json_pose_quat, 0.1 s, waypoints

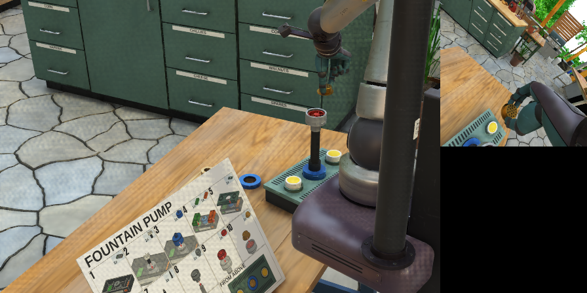R 412 -326 270, 2 1 -100, 36 -93 0, 24, tips 15 26 125, 24 65 126, 6 66 125, -10 37 64, -20 37 58. Base. Camera -495 982 1017, 61 -61 -50, -73 -68 -4
{"arm": {"position": [0.412, -0.326, 0.270], "rotation": [0.003, -0.983, -0.185, -0.010], "gripper": 0.024, "thumb": [0.015, 0.026, 0.125], "index": [0.024, 0.065, 0.126], "middle": [0.006, 0.066, 0.125], "ring": [-0.010, 0.037, 0.064], "little": [-0.020, 0.037, 0.058]}, "base": [0.000, 0.000, 0.000]}

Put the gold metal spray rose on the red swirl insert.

{"arm": {"position": [0.385, -0.256, 0.280], "rotation": [0.000, -0.983, -0.186, 0.000], "gripper": 0.009, "thumb": [0.017, 0.043, 0.120], "index": [0.023, 0.055, 0.123], "middle": [0.006, 0.059, 0.122], "ring": [-0.010, 0.036, 0.063], "little": [-0.019, 0.037, 0.058]}}
